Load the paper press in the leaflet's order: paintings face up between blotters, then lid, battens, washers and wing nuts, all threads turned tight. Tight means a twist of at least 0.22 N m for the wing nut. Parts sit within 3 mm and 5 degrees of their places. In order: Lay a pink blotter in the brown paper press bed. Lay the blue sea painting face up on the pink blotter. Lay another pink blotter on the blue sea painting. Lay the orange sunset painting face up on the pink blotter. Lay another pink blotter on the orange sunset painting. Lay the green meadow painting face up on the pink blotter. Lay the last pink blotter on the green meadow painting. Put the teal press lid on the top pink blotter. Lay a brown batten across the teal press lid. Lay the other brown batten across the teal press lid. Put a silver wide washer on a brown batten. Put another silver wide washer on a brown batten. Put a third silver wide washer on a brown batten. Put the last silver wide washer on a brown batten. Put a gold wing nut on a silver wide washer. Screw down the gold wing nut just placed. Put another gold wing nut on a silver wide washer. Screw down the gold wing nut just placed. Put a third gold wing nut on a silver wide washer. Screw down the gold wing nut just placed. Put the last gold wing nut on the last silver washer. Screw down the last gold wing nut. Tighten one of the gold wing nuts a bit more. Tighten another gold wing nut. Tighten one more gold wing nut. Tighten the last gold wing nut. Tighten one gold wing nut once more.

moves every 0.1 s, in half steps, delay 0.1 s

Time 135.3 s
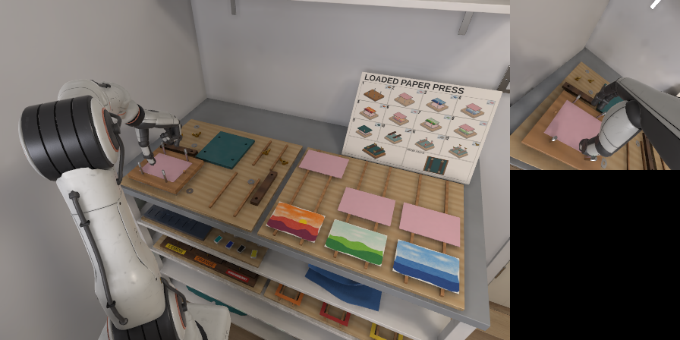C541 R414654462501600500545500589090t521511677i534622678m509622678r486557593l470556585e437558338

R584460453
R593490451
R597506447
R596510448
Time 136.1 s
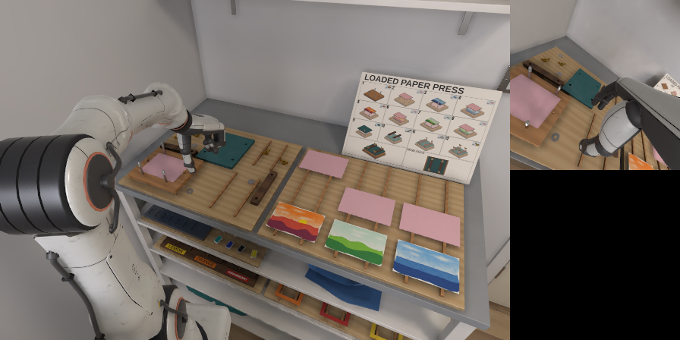C541 R454650441500600500545500590089t521511677i534621678m509622678r486557593l470556585e446554312

R596512448
R594512447500500497500
R594510447
R596510448
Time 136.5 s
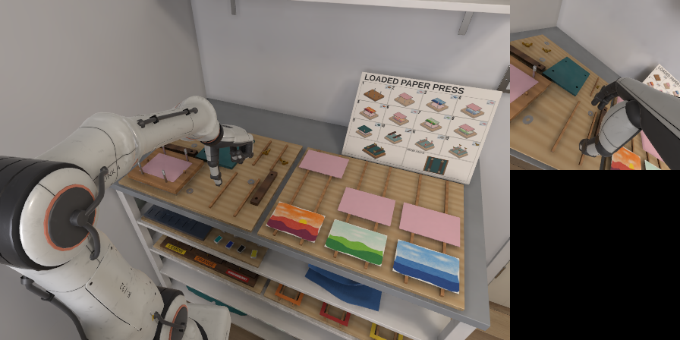C541 R475653430500600501544500590089t521511677i534621678m509622678r486557593l470556585e443554303

R597510450499500498500
R596512448
R597510447
R594510450
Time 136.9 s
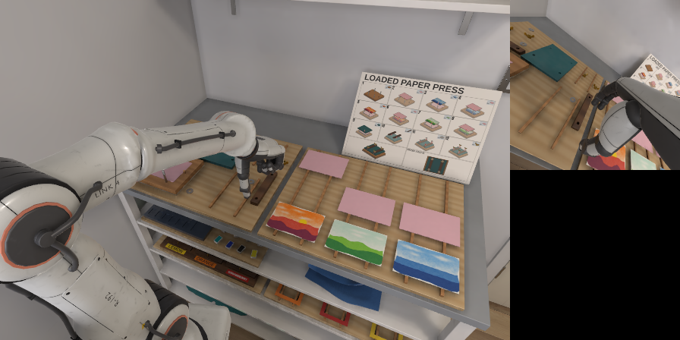C541 R496655419499600501544500590089t521511677i534621678m509622678r486557593l470556585e439555301

R596512448
R596512448
R596512448
R594512450
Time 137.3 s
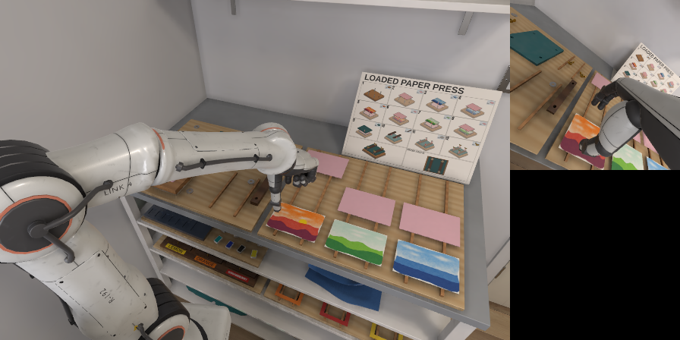C541 R517657408500600501544499590089t521511677i534621678m509622678r486557593l470556585e439554307

R594512450
R594512450
R594512450
R594512450
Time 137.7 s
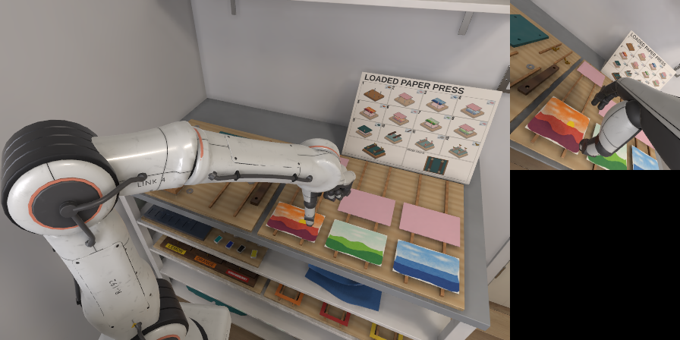C541 R538660397500600501544500590089t521511677i534621678m509622678r486557593l470556585e446554314

R596510448
R593510448
R591510449
R593512451500500497500
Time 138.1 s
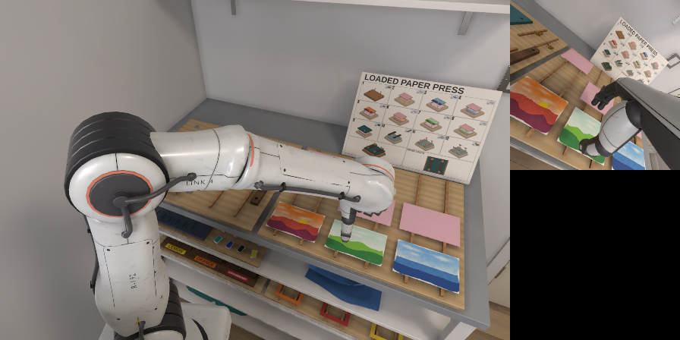C541 R559663385500600501544500590089t521511677i534621678m509622678r486557593l470556585e460555319

R593512451
R593510448499500498500
R591508449
R593510451
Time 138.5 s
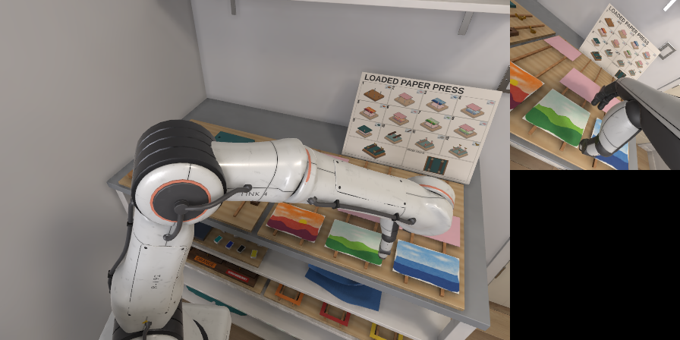C541 R580665374500600501543499590089t521511677i534621678m509622678r486557593l470556585e476559321

R584510456500500497500
R574508460
R552504471
R532502482
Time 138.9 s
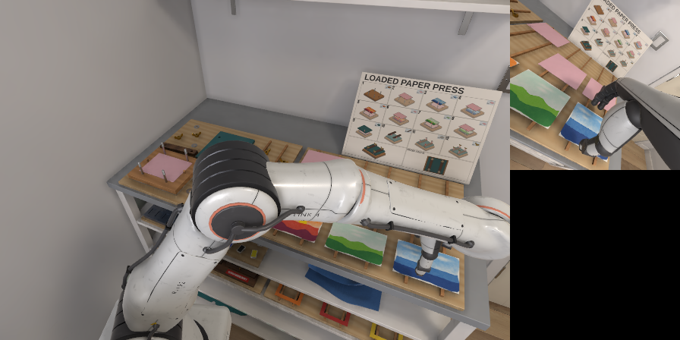C541 R598668365500600501543499590089t521511677i534621678m509622678r486557593l470556585e491567320

R515500492
R502498499
hold
hold
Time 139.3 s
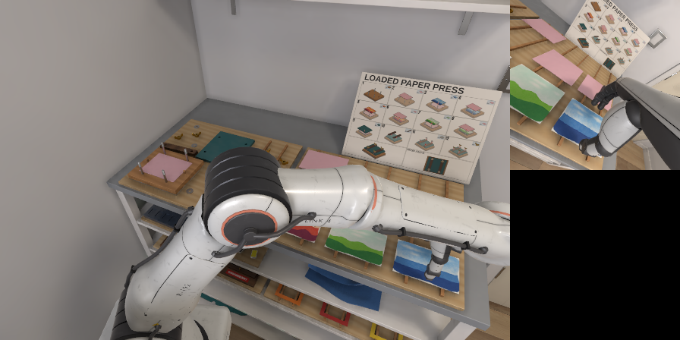C541 R601668363500600501543499590089t521511677i534621678m509622678r486557593l470556585e495569319

hold
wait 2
R494498502
hold
hold
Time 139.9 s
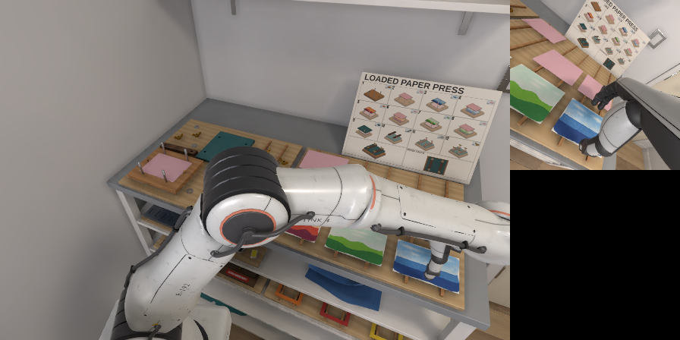C541 R601668363501600501543499590089t521511677i534621678m509622678r486557593l470556585e494568319

hold
R500510500
R500520500
R498524501
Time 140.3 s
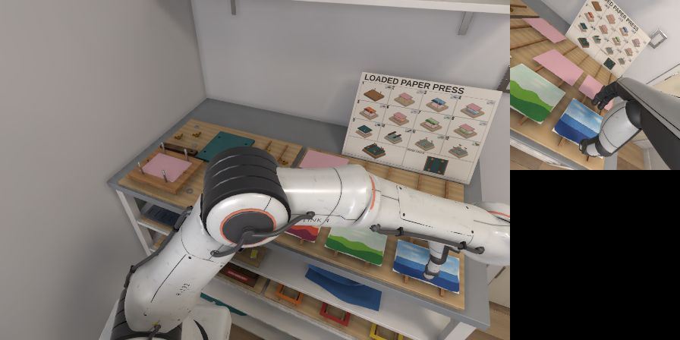C541 R601670364501600501543499590089t521511677i534621678m509622678r486557593l470556585e494568319

R498520501
R497518500
R497516500
hold
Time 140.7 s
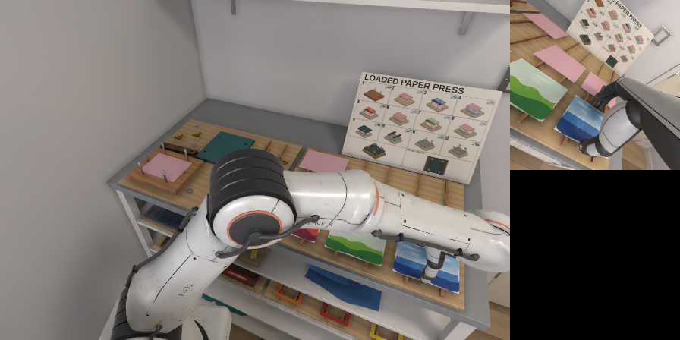C541 R601674364501600501543499590089t521511677i534621678m509622678r486557593l470556585e496570320

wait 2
Rt500501500
Rt500502500i500498500m500497500
Rt500504500i500495500m500495500
Rt500504500m500495500
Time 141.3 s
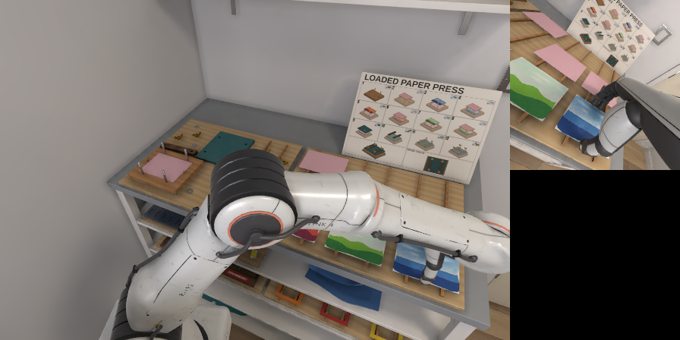C541 R601675364501600501543499590087t521511677i534620678m509620678r486557593l470556585e496570320

Rt500504500i500495500m500500499
R499500498t500504500i500495500m500501500
Rt500504500i500495500
Rt500504500i500499500
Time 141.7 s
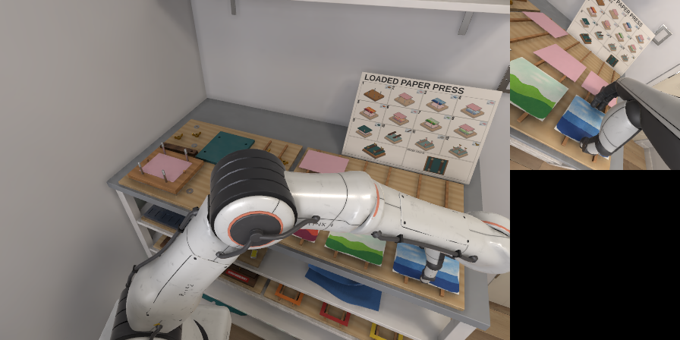C541 R601675364501600501543499590080t521515677i534615678m509619678r486557593l470556585e496570320

Ri500498500m500498500
Rt501512499i499494499m500494499r500501497l501500497
Rt501521498i499489499m500490498r500500496
Rt501524498i499488499m500489498r500500496l501501496
Rr500500496l501501496
Rr500500496
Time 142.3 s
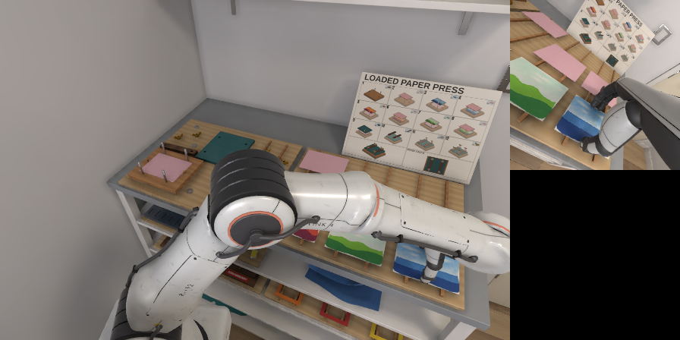C541 R601675364501600501543499590079t521516677i534614678m509618678r486557589l470556580e496570320

Rt502523497r500501496l500501497
Rr500501496l500501497
R497496500
R490484504r499501496l500501497
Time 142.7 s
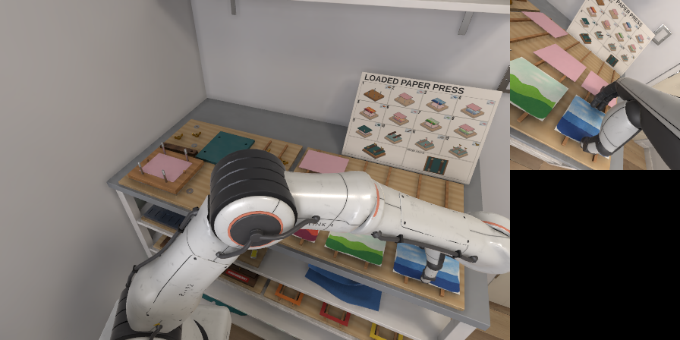C541 R601675364501600501543499590079t520516677i534614678m509618678r486558584l470558576e496570320

R478470511
R451468526
R426476540r500502498l500501498
R409482548
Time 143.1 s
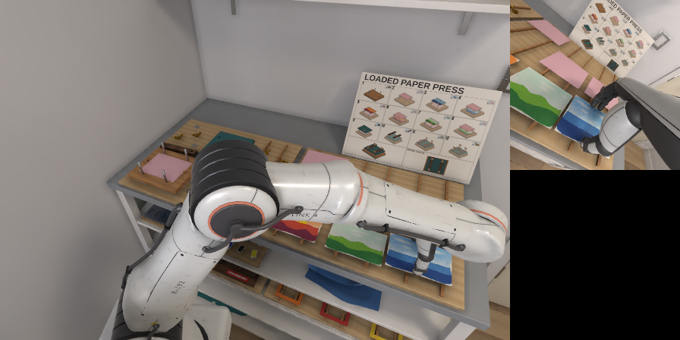C541 R594670368501600501543499590079t520516677i534614678m509618678r486559581l469559574e491566320

R405486549
R403488550
R404490552
R404490552
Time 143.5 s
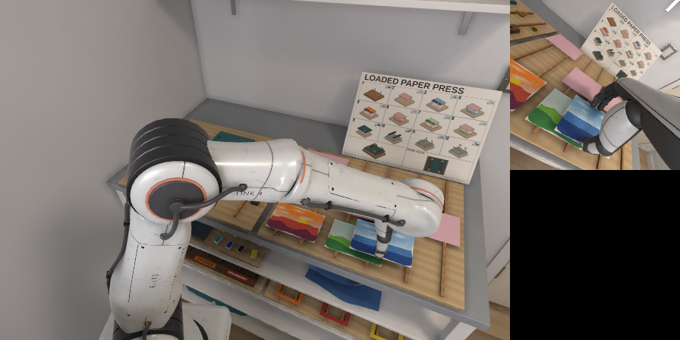C541 R573667378502600501543499590079t520516677i534614678m509618678r486560579l469560572e474559321

R403488550
R403488550
R402488551
R405490549
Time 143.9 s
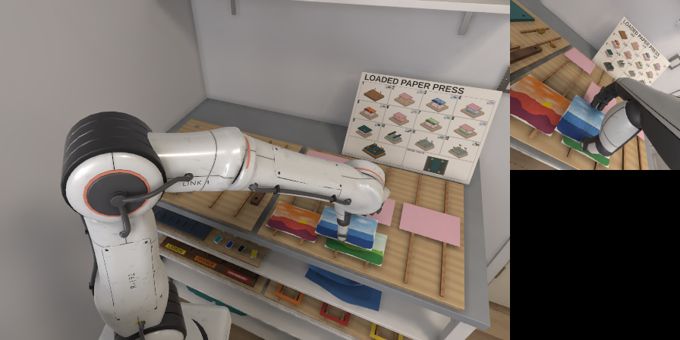C541 R552665390502600500543499590079t520516677i534614678m509618678r486560579l469560572e459555319

R406490550
R406488550
R406488550
R403488550
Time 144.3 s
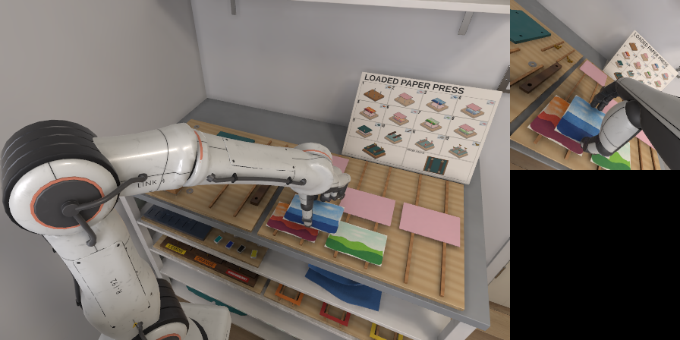C541 R531663401502600500543499590079t520516677i534614678m509618678r486560579l469560572e446554314

R405490549
R406490550
R406488550
R403488550
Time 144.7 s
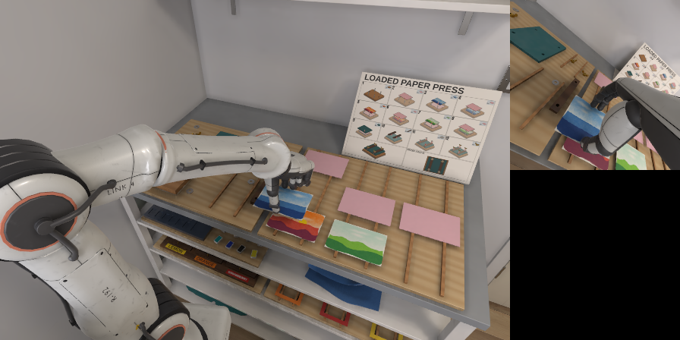C541 R510661412502600500543499590079t520516677i534614678m509618678r486560579l469560572e439554307

R404488552
R406490550
R404490552
R406488550
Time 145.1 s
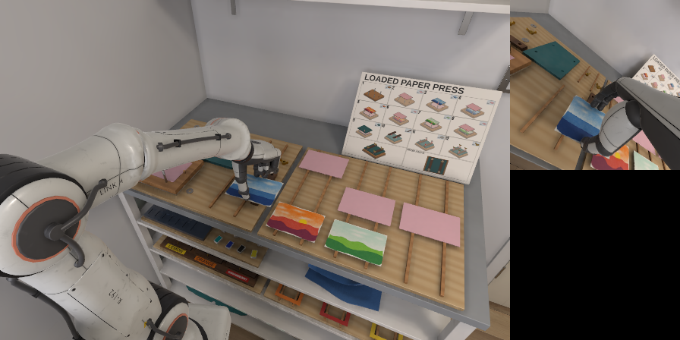C541 R489659422502600500543499590079t520516677i534614678m509618678r486560579l469560572e440555303

R404488552
R402490551
R405492549
R406490550
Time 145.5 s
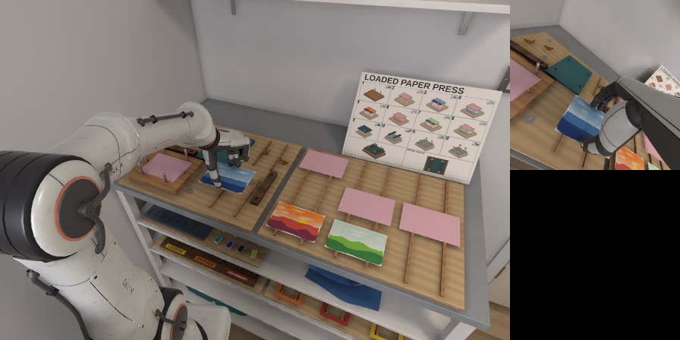C541 R467656434502600500543499590079t520516677i534614678m509618678r486560579l469560572e444554305

R407490549
R406490550
R406490550
R406490550
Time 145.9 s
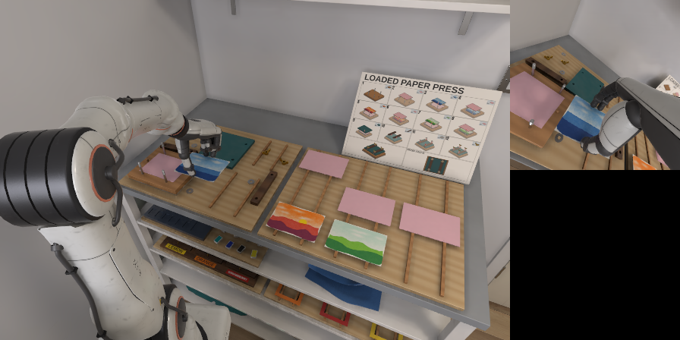C541 R447654445502600500544499590079t520516677i534614678m509618678r486560579l469560572e446554314

R406490550
R407490549
R409492548
R415498545
